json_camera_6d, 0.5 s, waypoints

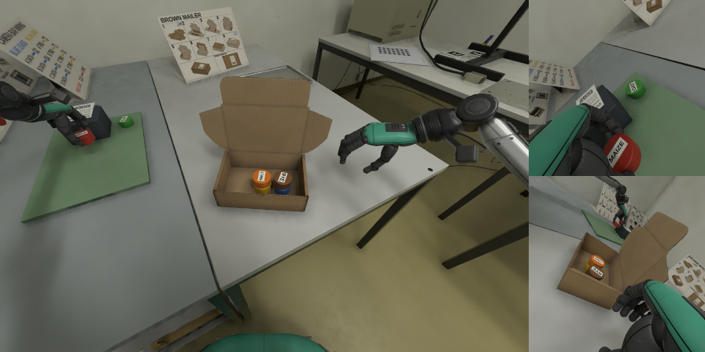R 234 -31 499, -24 58 78, -91 -41 2, 50, tips 15 14 124, 21 79 125, 4 80 125, -13 80 122, -27 82 109. L -569 -127 609, -2 60 80, 27 77 -57, 45, tips 15 -15 124, 24 -74 125, 6 -75 125, -10 -40 59, -21 -40 54. Base. Head 0 34. Camera 1186, 0 -66 -75
{"right": {"position": [0.234, -0.031, 0.499], "rotation": [-0.329, 0.705, -0.628, -0.913, -0.407, 0.021], "gripper": 0.050, "thumb": [0.015, 0.014, 0.124], "index": [0.021, 0.079, 0.125], "middle": [0.004, 0.080, 0.125], "ring": [-0.013, 0.080, 0.122], "little": [-0.027, 0.082, 0.109]}, "left": {"position": [-0.569, -0.127, 0.609], "rotation": [0.961, -0.207, 0.181, 0.274, 0.773, -0.572], "gripper": 0.045, "thumb": [0.015, -0.015, 0.124], "index": [0.024, -0.074, 0.125], "middle": [0.006, -0.075, 0.125], "ring": [-0.010, -0.040, 0.059], "little": [-0.021, -0.040, 0.054]}, "base": [0.000, 0.000, 0.000], "head": [-0.002, 0.601]}

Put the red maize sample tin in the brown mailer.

{"right": {"position": [0.234, -0.031, 0.499], "rotation": [-0.329, 0.705, -0.628, -0.913, -0.407, 0.021], "gripper": 0.050, "thumb": [0.015, 0.015, 0.124], "index": [0.021, 0.079, 0.125], "middle": [0.004, 0.080, 0.125], "ring": [-0.013, 0.080, 0.121], "little": [-0.027, 0.082, 0.109]}, "left": {"position": [-0.490, -0.134, 0.550], "rotation": [0.989, -0.118, 0.091, 0.149, 0.792, -0.592], "gripper": 0.031, "thumb": [0.016, -0.030, 0.122], "index": [0.023, -0.068, 0.125], "middle": [0.007, -0.067, 0.124], "ring": [-0.010, -0.042, 0.057], "little": [-0.021, -0.040, 0.052]}, "base": [0.000, 0.000, 0.000], "head": [-0.002, 0.602]}
